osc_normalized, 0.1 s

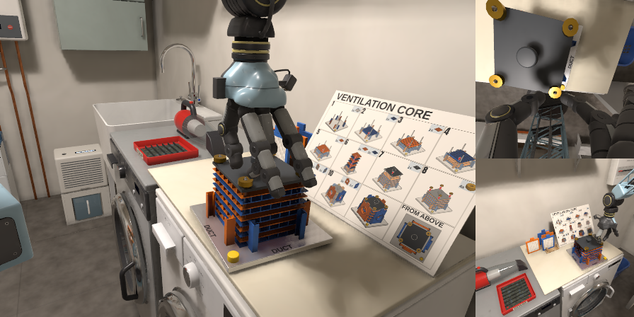R 495 -198 196, 0 0 -100, -27 -96 0, 28, tips 0 -30 175, 30 123 159, 0 21 176, -30 120 161. Base. Camera 92 -519 402, 71 60 -36, 65 -76 3

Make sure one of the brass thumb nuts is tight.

[0.004, 0.002, -0.023, 0.000, 0.000, 0.000, 0.55, 0.000, 0.000, 0.000, 0.000, 0.000, 0.000, 0.000, 0.000, 0.000, 0.000, 0.000, 0.000, 0.000, 0.000, 0.000]
